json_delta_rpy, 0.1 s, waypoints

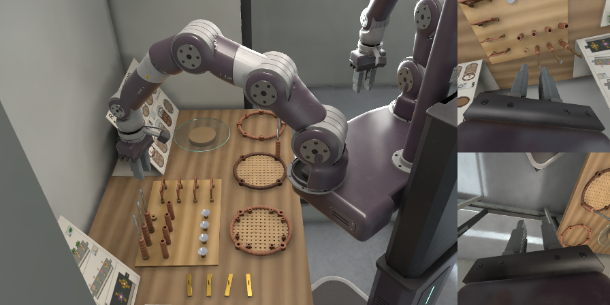R 290 -273 309, 0 0 -100, 34 94 0, 30. L 460 444 251, 0 -1 -100, -48 88 0, 24. Base. Camera -391 744 1010, 63 -44 -63, -61 -79 -5

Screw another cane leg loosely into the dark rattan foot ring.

{"right": {"position": {"x": 0.0, "y": -0.7, "z": -0.3}}, "left": {"position": {"x": -0.1, "y": 19.5, "z": -30.4}, "rotation": {"roll": 0.4, "pitch": -0.2, "yaw": 8.0}}, "base": {"forward": 0.0, "left": 0.1, "turn_left": 0.0}}
